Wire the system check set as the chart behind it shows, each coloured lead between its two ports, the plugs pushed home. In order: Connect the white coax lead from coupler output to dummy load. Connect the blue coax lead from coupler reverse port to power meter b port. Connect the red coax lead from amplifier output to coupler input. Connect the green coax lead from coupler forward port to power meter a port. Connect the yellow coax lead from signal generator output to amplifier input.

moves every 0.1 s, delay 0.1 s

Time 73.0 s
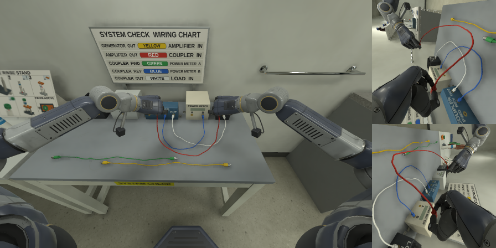C544 R539592363501571571400500501003t517534606i518559608m507545562r490543556l478542551e619570277 L469592364501571571400500501003t517466606i518442608m506455563r490457556l478458551e384559280 E500544

hold
hold
hold
B500501500
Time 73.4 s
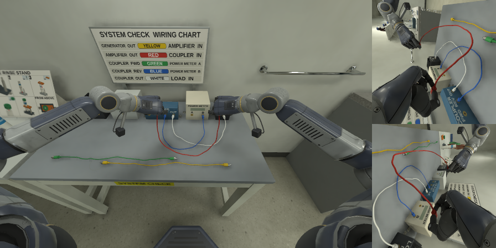C544 R539592363501571571400500501003t517534606i518559608m507545562r490543556l478542551e619570277 L469592364501571571400500501003t517466606i518442608m506455563r490457556l478458551e384560280 E500544

B500507500
B501516499
B502526499
B502536499
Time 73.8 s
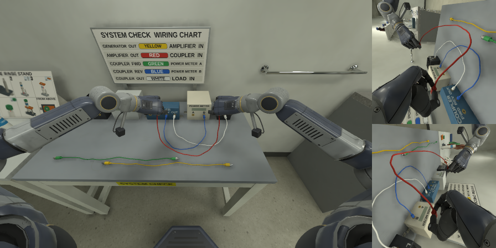C544 R538592363501571571400500501003t517534606i518559608m507545562r490543556l478542551e619570277 L468592364501571571400500501003t517466606i518442608m506455563r490457556l478458551e384560279 E500544

B502544500
B503551499
B504557499
B504562498
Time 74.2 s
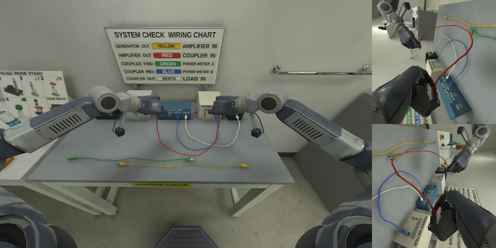C544 R538592363501570571400500501003t517534606i518559608m507545562r490543556l478542551e622570277 L468592364501571571400500501003t517466606i518442608m506455563r490457556l478458551e387560279 E500544

B504565499
B504567499
B504568499
B504568498
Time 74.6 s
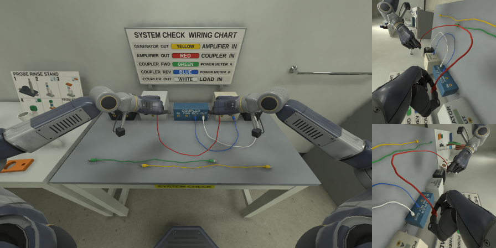C544 R539592363501571571400500501003t517534606i518559608m507545562r490543556l478542551e619570277 L469592364501571571400500501003t517466606i518442608m506455563r490457556l478458551e384560280 E500544

B504566498
B504563499
B504558499
B503552499
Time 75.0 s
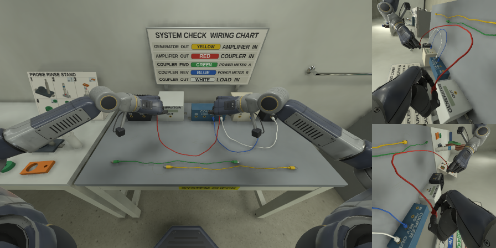C544 R539592363501571571400500501003t517534606i518559608m507545562r490543556l478542551e623570277 L469592364501571571400500501003t517466606i518442608m506455563r490457556l478458551e388560279 E500544

B502544499
B502537499
B502528499
B501519500
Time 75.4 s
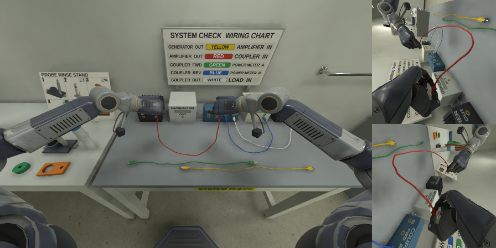C544 R539592363501570571400501501003t517534606i518559608m507545562r490543556l478542551e621570277 L469592364501571571400500501003t517466606i518442608m506455563r490457556l478458551e387560279 E500544

B501509500
hold
hold
hold
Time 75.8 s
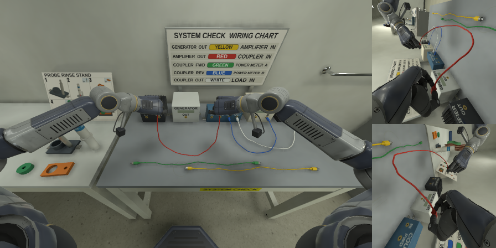C544 R539592363501571571400500501003t517534606i518559608m507545562r490543556l478542551e619570277 L469592364501571571400500501003t517466606i518442608m506455563r490457556l478458551e385560280 E500544

hold
hold
hold
Lt500495498i502507496
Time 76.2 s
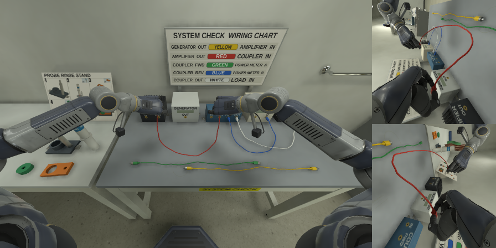C544 R539592363501571571400500501003t517534606i518559608m507545562r490543556l478542551e619570277 L469592364501571571400500501003t517466606i518442608m506455563r490457556l478458551e385560280 E500544

R501500499
R501505503t501508496i502491495 L498505502t500492497i502509494
R502512508t501509496 L494512507
R502521516 L490521515i501510494
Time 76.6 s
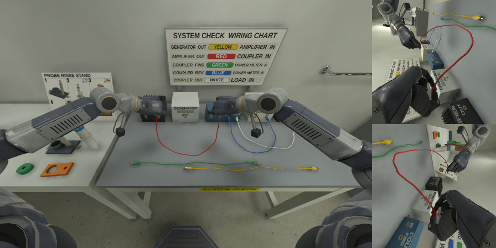C544 R539593364501570571400500501003t517534606i518559608m507545562r490543556l478542551e619571277 L468593365501571571400500501003t517466606i519442608m506455563r490457556l478458551e384561280 E500544

R503530523500499500500 L486530521500499500500
R504535527e488520511 L483536525t501491496e506526506
R505537527500499500500e487519512 L483536525e508526506
R504534526t501511495i502489494e485519512 L486534524e510525508
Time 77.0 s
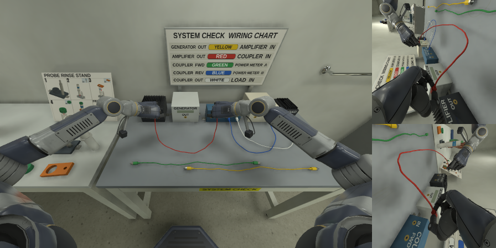C544 R541607374500571571400500500003t517534606i519559608m507545562r490543556l478542551e615579280 L462607374500571571400500500003t517466606i518442608m506455563r490457556l478458551e386570281 E500544

R502530524t501513494i502487493e484518513 L491530523
R501524521t502515492i502486491e485514512 L496524521
R501518517e487510511 L499519518t501490496
R500510510t502513494i502487492 L500511511t501491496
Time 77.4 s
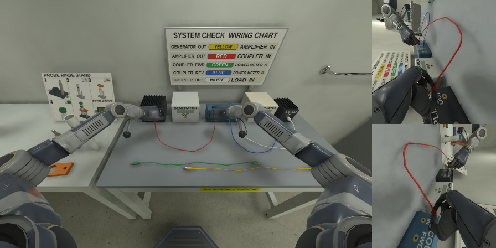C544 R542620385500571571400500500002t517534606i519559608m507545562r490543556l478542551e609586285 L458620385501571571400500500003t517466606i518442608m506455563r490457556l478458551e391580285 E500544

R500504504t501508496i501491494 L500504504
hold
hold
hold
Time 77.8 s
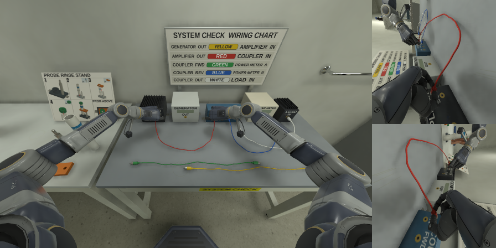C544 R542621387500571571400500500003t517534606i519558608m507545562r490543556l478542551e607587287 L458622387500571571400500500003t517466606i518442608m506455563r490457556l478458551e393582287 E500544

hold
hold
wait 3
R500505500 L500505500
R500512502499499500500 L501512502499500500500
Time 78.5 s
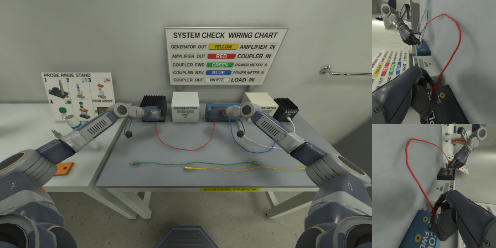C544 R542622387500571571400500500003t517534606i519558608m507545562r490543556l478542551e607587287 L458622387500571571400500500003t517466606i518442608m506455563r490457556l478458551e393582287 E500544

R500518504498499500500 L501517504
R500519505498499500500 L501519505498500500500
R500516506499499500500 L500516506
R500511507499499500500 L500510506
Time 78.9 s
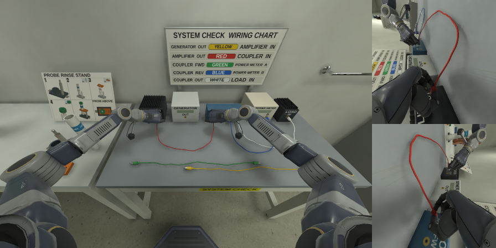C544 R542630390499573569400500498003t517534606i519558608m507545562r490543556l478542551e603592289 L458630390500572569400500500003t517466606i518442608m506455563r490457556l478458551e397587289 E500544

R500504505 L500504504
L500501501
R500499499
R500499499
hold
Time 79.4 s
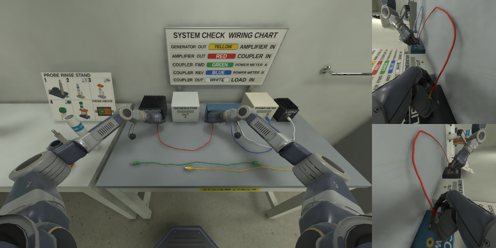C544 R542632392498573568400500498003t517534606i519558608m507545562r490543556l478542551e601592290 L459632391500572569400500500003t517466606i518442608m506455563r490457556l478458551e398588290 E500544

hold
R500500501 L500499502
R500500503 L500499504
R500500504 L501499504
R500499504501500500500 L500499504
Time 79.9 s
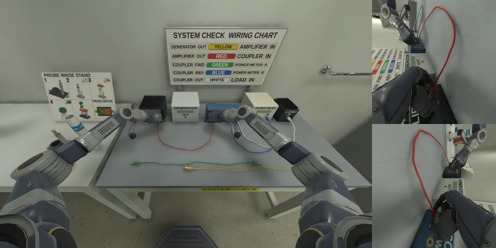C544 R542632392499573568400500498003t517534606i519558608m507545562r490543556l478542551e600592291 L459632392500572569400500500003t517466606i518442608m506455563r490457556l478458551e399588290 E500544

R500498503e497497505 L500499503500501500500
R500499503500499500500t502510496i501490495e497495505 L500499502t501490496
R500499504t502512494i502489493e495498505 L499500503500501500500t501488495i503512493
R501499504500499500500t502514493i503487492e495500504 L499500504t501486493i503514491
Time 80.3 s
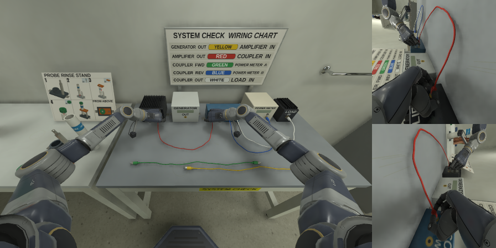C544 R542632394498573569400500497003t518534606i518558607m507545562r490543556l478542551e600591292 L459632394501572569400500501003t517467606i518442608m506455563r490457556l478458551e400588292 E500544

R501499504t501516491i503486491 L500500504500501500500t501484492i501515490
R501499504501499500500t501518490i503484490 L502499503500502500500t502482491i498515490
R502500504t501520489i504483489 L500499503t503480490i502518488
Lt502480489
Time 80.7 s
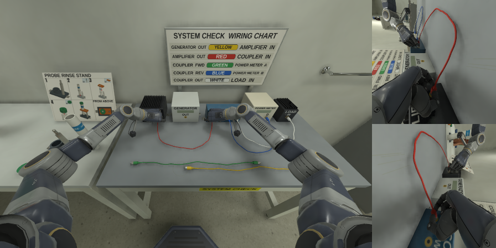C544 R542632395497573569400500495003t519534606i519558607m507545562r490543556l478542551e599592293 L459632395502573569400500503003t517467607i519442608m506455563r490457556l478458551e401589293 E500544

Li504518487
hold
L499499503
R501499504 L499499504
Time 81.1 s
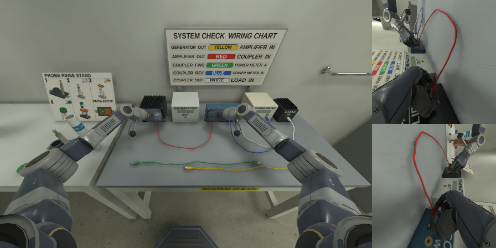C544 R541632395497573569400500495003t519534606i518558607m507545562r490543556l478542551e598592294 L459632395503573569400500504003t518467607i518442608m506455563r490457556l478458551e402589293 E500544

R501499505500500500500 L499499505
R502499506 L499499506
R502499507 L499499507
R501499508 L498499508
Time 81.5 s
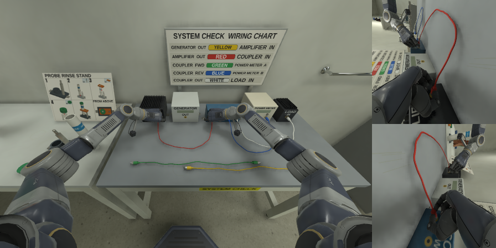C544 R541632396496573568400500494003t520534606i518558607m507545562r490543556l478542551e598592295 L459632395503573569400500504003t518467607i518442607m506455563r490457556l478458551e402589294 E500544

R501499508 L498500508e503496505
R501500509 L498500509
R501500509 L498500509
R501500507t498519489 L499500507
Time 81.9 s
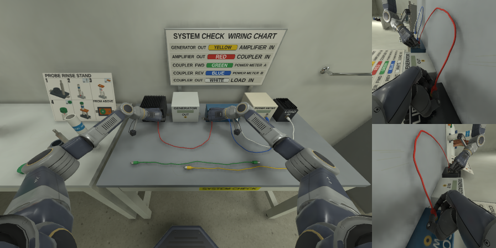C544 R541632397496573569400500494003t521534606i518558607m507545562r490543556l478542551e597591296 L459632397503573569400500504003t519467607i518442607m506455563r490457556l478458551e403588295 E500544

R501499506 L499500507
L499500508
hold
Lt501480488i504517490
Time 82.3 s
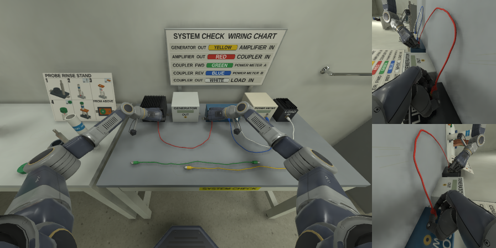C544 R542632398496573568400500494003t521534606i518558607m507545562r490543556l478542551e596591297 L459632398503573569400500504003t520467606i519442607m506455563r490457556l478458551e403588296 E500544

hold
L498500507
R501500504 L499500504
R501500502 L499500501
R501500499 L499500499
R501500498t497520489i504482489 L499500497
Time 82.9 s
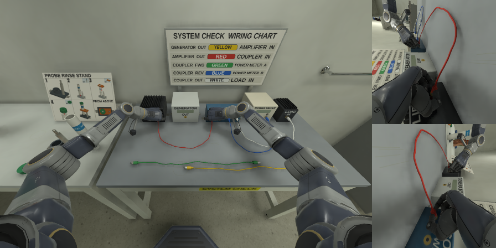C544 R542632397496573569400500494003t521534606i518558607m507545562r490543556l478542551e597591295 L459631397503572569400500504003t520467607i518442607m506455563r490457556l478458551e403588295 E500544

R501500498
R501499498
hold
Lt500480488i504518488
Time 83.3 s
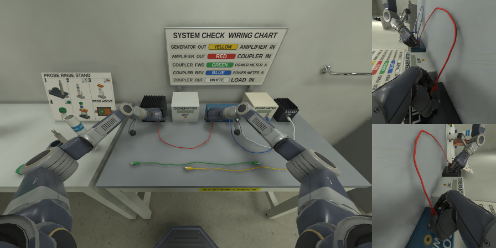C544 R542631396496573569400500495002t519534607i518559608m507545562r490543556l478542551e598592294 L458631396503572569400500504003t520466607i518442608m506455563r490457556l478458551e402588293 E500544

Rt499515492i503485491 Lt500485491i503514491
Rt499505497i501494497 Lt500495497i501505497
Rt500499500i500501500 L500500498t500501500i500499500
Rt500497500i499502500 Lt501503501i500498500
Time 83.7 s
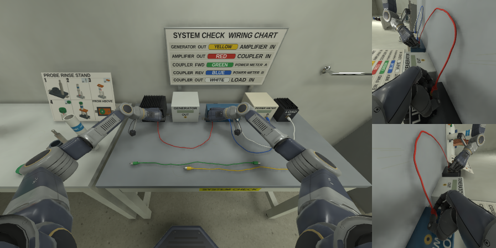C544 R542631396497573569400500495002t518534607i519559608m507545562r490543556l478542551e598592293 L458631396503572569400500504003t520466607i518442608m506455563r490457556l478458551e402588293 E500544

Rt501496502i500504500 Lt501504502i500497500
Rt500495502i499504500 Lt500505501i499496500
Rt499495500i499507499m500499505r500498503l500498504 L500499499t499505500i499493500m500501505r500502504l500501503
Ri499505499m500499506l500499503 Lt498503499m500501506r500501504
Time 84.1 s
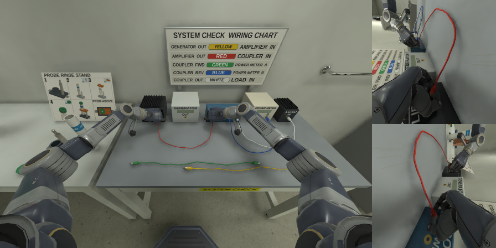C544 R542631396497573569400500495008t519530608i518562608m507545562r490543556l478542551e598592293 L458632395502573569400500503009t520470608i518439608m506455563r490457556l478458551e402588293 E500544

Rm500501507r500498507l501498506 Lt498501499m500500506r500502507l501502506
Rt499499499m500500506r500500504l501500503 Lm500500506l500501503
R500499498m500500505r500500503l500500503 L500498499t499500499m500500505r500500504
R500494496m500499504r500500502l500500502 L500493497r500500502l500500502
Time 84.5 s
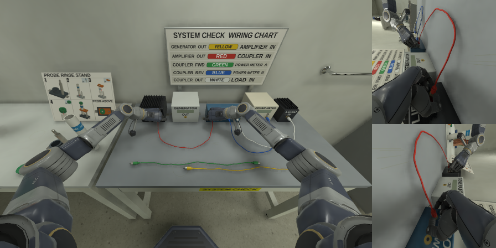C544 R542631396497573569400500495014t518527607i517567607m507545570r490541562l479540557e598592293 L458632395502573569400500503014t518473607i517433608m506456570r490460563l478461556e401588293 E500544

R500488494r500500502 L500487494m500500502r500500502
R500481491r500500502e508490498 L500482491
R499477488r500500502l501500501e510488497 L500477489r500500501l501500502
R500472485501501500500e514487493 L500471485501499500500r500500501
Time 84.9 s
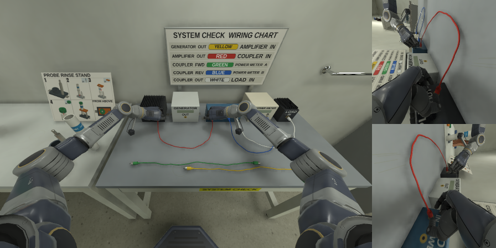C544 R542627394497573569400500495014t517527606i517567607m507544574r490541564l478540558e600589292 L458627393502572569400500503014t517473606i517433608m506456574r490460565l478461558e399586292 E500544

R500468481501502500500r500499501e516486491 L500468481501498500500e483480490
R500465479501502500500l500499501e516483490 L500466478501498500500e482478489
R499466478501502500500e515483491 L500466478501499500500e486479489
R499472482501502500500e511485493 L500472482501499500500e489483491
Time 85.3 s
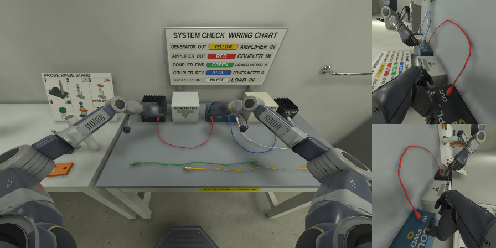C544 R542614387498572570400500497014t517527606i517567607m507544574r490540566l479539559e608583288 L458614386501571570400500501014t517473606i517433608m506456574r490460566l479461559e392577287 E500544

R500479487 L500479487
R500488493500501500500 L501488493
R500495497 L500494497
hold
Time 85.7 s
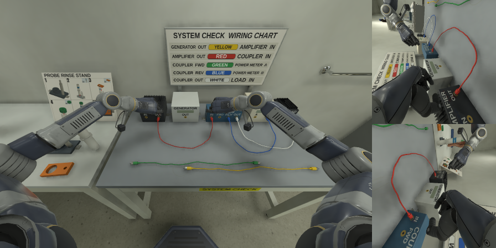C544 R542604381500571571400500500014t517527606i517567607m507544574r490540566l479539560e612578286 L458605381500571571400500500014t517473606i517433608m506456574r490460566l479461559e388572284 E500544

R500499499
hold
hold
B496498500
B485492500
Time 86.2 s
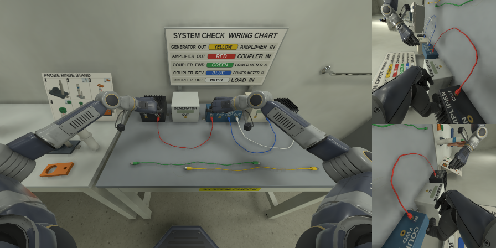C544 R542604381500571570400500500014t517527606i517567607m507544574r490540566l479539560e612578285 L458604380500571571400500500014t517473606i517433608m506456574r490460566l479461559e388571284 E500544

B472484500
L503496494501499500500 B462478500
B460478500
L502498498 B466481500
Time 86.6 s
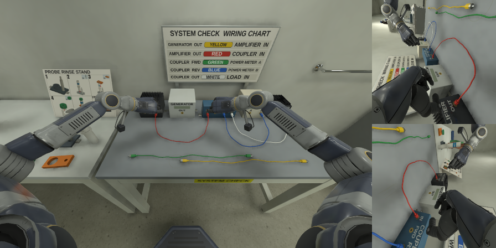C544 R542604381500571571400500500014t517527606i517567607m507544574r490540566l479539560e612578285 L458604380500570571400500500014t517473606i517433608m506456574r490460566l479461559e387571284 E500544

R498502503500500500500 B480488500
hold
R496503505
hold
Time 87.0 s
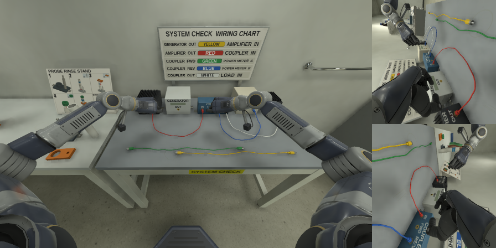C544 R541604382500571571400500500014t517527606i517567607m507544574r490540566l479539560e611578287 L458604381500571571400500499014t517473606i517433608m506456574r490460566l479461559e388572285 E500544

hold
hold
R502497496
hold
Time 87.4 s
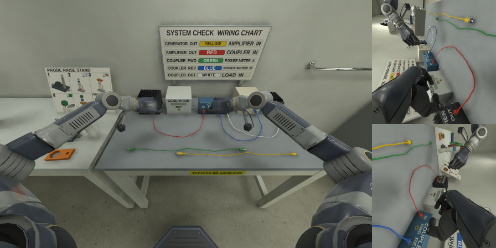C544 R542604381500571571400500500014t517527606i517567607m507544574r490540566l479539560e612578286 L458604380500571571400500500014t517473606i517433608m506456574r490460566l479461559e388571284 E500544

hold
hold
hold
R503501493500506500500t500501500i500499500 L498500493500494500500t500499500i500501499
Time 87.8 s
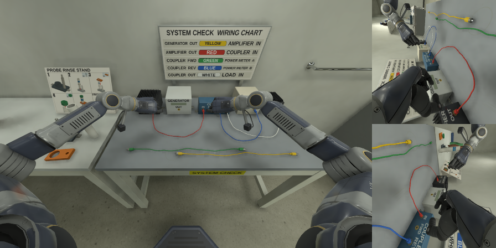C544 R542604381500571571400500500014t517527606i517567607m507544574r490540566l479539560e612578285 L458604380500571571400500500014t517473606i517433608m506456574r490460566l479461559e388571284 E500544

R505503488500512500500t501504499i501497499m500500498r500501498l500501498 L496503488500488500500
R506504484500515500500t500501500i500499500m499500500r500501500l500500499 L495504484500484500500i500501500
R507505482500517500500t500503499i500497499m500500499r500500499l501500499 L494505482500483500500
R507506482500519500500t500499501i500500501m500500501r500500501l501500501 L494506481500482500500
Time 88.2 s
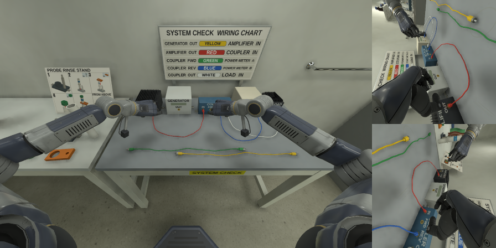C544 R544606376513571569402501518011t517529606i518566607m506543573r490541565l478539559e615575282 L456606376487571569402500481013t517473606i517434608m506456574r490460566l479461559e385566281 E500544

R507506482500519500500 L495506482500481500500
R507506483500519500500i500501501r500500501l500500501 L495506483500481500500
R507506483500519500500t500499500 L494505484500481500500
R508505483501519500500 L493505484501481500500
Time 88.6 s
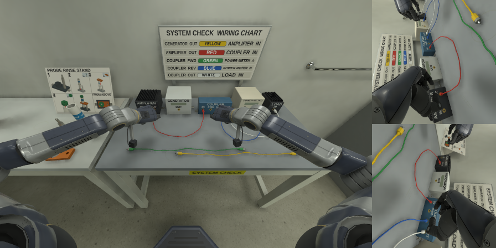C544 R548609369532571563410501544012t517528607i518566608m506543574r490540566l479539560e617577279 L453609368468571563411500455013t517473606i517434608m506456574r490460566l479461559e384565278 E500544

R508505483501519500500 L494505483501481500500
R508505483500519500500 L494505483500481500500
R508505484500519500500 L494505483500481500500
R508506484500519500500e491508509 L494505484500481500500e510509512
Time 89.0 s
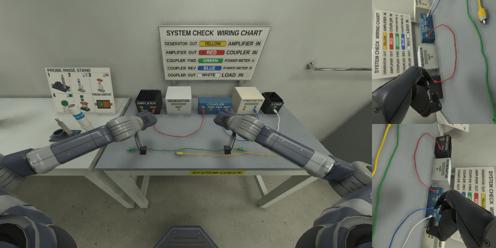C544 R552611361548571552426500568012t517528607i518566608m506544574r490540566l479539560e615584278 L449611361452571552427500432013t517473606i517434608m506456574r490460566l479461559e385574279 E500544

R508506483500519499500 L494506484500481501500
R508505484500518499500 L493506483500481501500
R508506484500518500500 L494506483500481500500
R508506483499519500500 L494506484500481500500
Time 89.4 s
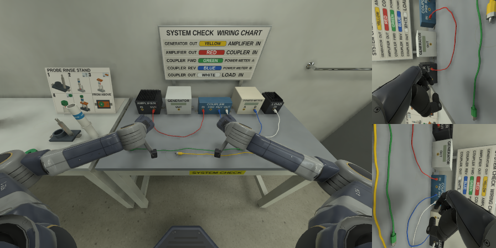C544 R557614354560571537448499585012t517528607i518566608m506544574r490540566l479539560e611588282 L446614353440571537449501414013t517473606i517434608m506456574r490460566l479461559e389578284 E500544

R508506484499519499500 L493506484500482501500
R508506484500519499500 L493506484499482501500e513506513
R509506484500519500500 L492506484499481500500e513506512
R511507485500518500500 L490508485500481500500e512509509
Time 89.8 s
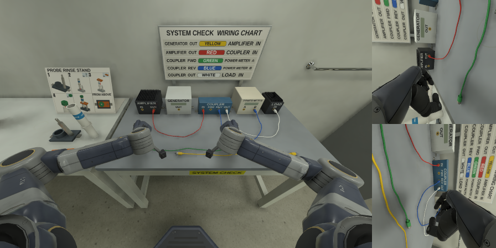C544 R560617346568571519474500597012t517528607i518566608m506544574r490540566l479539560e606592286 L442617346432571518474500403013t517473606i517434608m506456574r490460566l479461559e395582289 E500544

R515510488500517499500 L487510487500482501500
R522516496500514499500e501506494 L479515495500486501500
R527520503499510500500e508503488 L474520503499491500500
R525518507 L475518507500495500500
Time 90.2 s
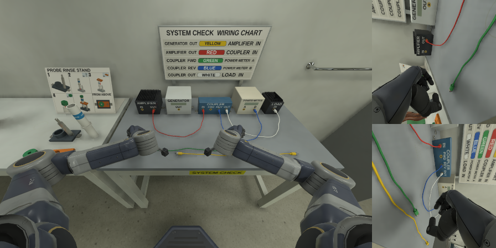C544 R569623343571570502497500600012t517528607i518566608m506544574r490540566l479539560e604596285 L435623342429571502498500400013t517473606i517434608m506456574r490460566l479461559e397586290 E500544

R519514507500501500500 L480514507
R512508505 L488508505
R505503502 L495503502
hold
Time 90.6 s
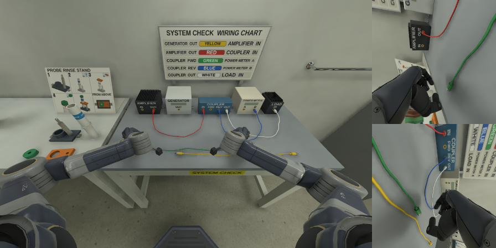C544 R576628345571571500500500600012t517528607i518566608m506544574r490540566l479539560e607597280 L428628345429571500501500400013t517473606i517434608m506456574r490460566l479461559e394588285 E500544

hold
R500499499
hold
R500501499 L500501499
R500508499 L500509499
R500517498 L500518499499499500500
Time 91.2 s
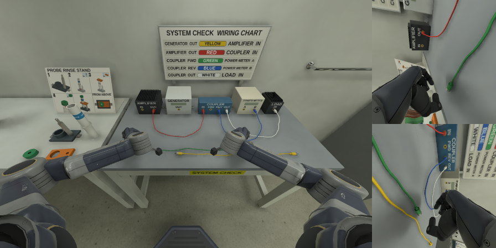C544 R576629345571571500499500600012t517528607i518566608m506544574r490540566l479539560e607597280 L427629345429571500501500400013t517473606i517434608m506456574r490460566l479461559e393588285 E500544

R500524498 L500524499499498500500
R500527499 L500526499500498500500e505509500
R500522499 L501521499
R500515499 L501514499
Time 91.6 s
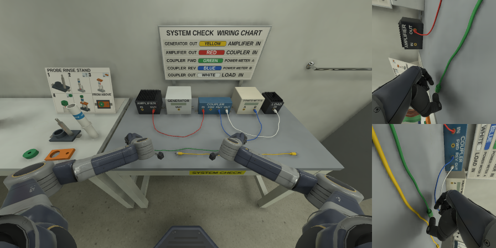C544 R576639345571571500500500600012t517528607i518566608m506544574r490540566l479539560e606601277 L427639345429571497503499400013t517473606i517434608m506456574r490460566l479461559e395592284 E500544

R500507498 L500508499
R500503499
Rt502499501
hold
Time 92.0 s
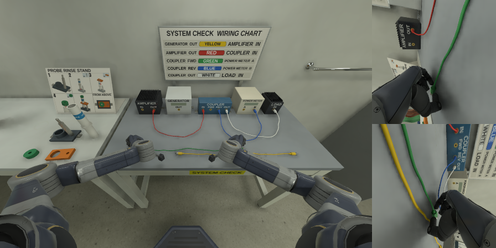C544 R576641346571571500499500600011t515528606i518566608m506544574r490540566l479539560e606602277 L427642345429571498503500400012t517472606i517434608m506456574r490460566l479461559e396594284 E500544

Rt503499501
R500501499 L500500499t501500501
R499500499t504499502
hold
L500500499
R500500499t505499501
